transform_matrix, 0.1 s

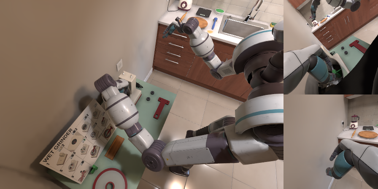R 547 -587 370, 64 10 -77, 17 -99 1, 17, tips 21 32 153, 23 84 155, 8 55 93. L 664 -1 225, 0 0 -100, 15 99 0, 16, tips 21 -32 153, 23 -83 155, 9 -54 92. Base. Camera 384 512 1030, 16 -56 -81, -94 -34 4
right matrix: 0.754 0.167 0.635 0.547 0.133 -0.986 0.101 -0.587 0.643 0.009 -0.766 0.370; gripper: 0.017; thumb: 0.021 0.032 0.153; index: 0.023 0.084 0.155; middle: 0.008 0.055 0.093
left matrix: -0.989 0.147 0.001 0.664 0.147 0.989 -0.002 -0.001 -0.001 -0.002 -1.000 0.225; gripper: 0.016; thumb: 0.021 -0.032 0.153; index: 0.023 -0.083 0.155; middle: 0.009 -0.054 0.092
base: 0.000 0.000 0.000

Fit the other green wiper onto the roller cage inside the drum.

right matrix: 0.755 0.168 0.634 0.547 0.133 -0.986 0.103 -0.587 0.643 0.007 -0.766 0.370; index: 0.022 0.085 0.155; middle: 0.008 0.055 0.092
left matrix: -0.989 0.148 0.002 0.664 0.148 0.989 0.000 -0.001 -0.002 0.000 -1.000 0.225; gripper: 0.017; index: 0.022 -0.085 0.155
